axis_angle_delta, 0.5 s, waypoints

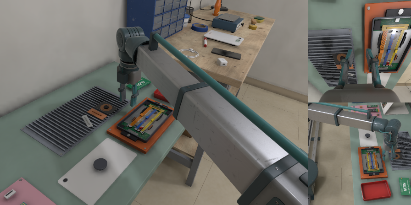R 776 -392 52, 0 0 -100, -100 0 0, 36. Camera 403 129 509, 37 -72 -58, -85 -51 10

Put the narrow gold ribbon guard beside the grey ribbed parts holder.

position: -9.1 -5.9 -1.1; rotation: -0.39 0.92 0.05 0.1; gripper: 5.2
